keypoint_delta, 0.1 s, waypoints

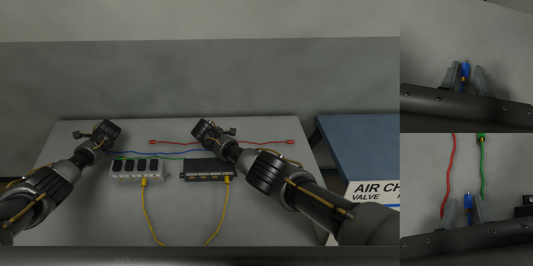R 139 761 454, 61 79 12, 19 0 -98, 32. L -500 760 435, -71 71 -2, -3 0 100, 31. Base. Head 0 55. Camera 787, 0 82 57, 100 0 0

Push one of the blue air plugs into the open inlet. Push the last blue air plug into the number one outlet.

R500508500500500500500500500 L501509499500500500500501500 B500500500 E499500
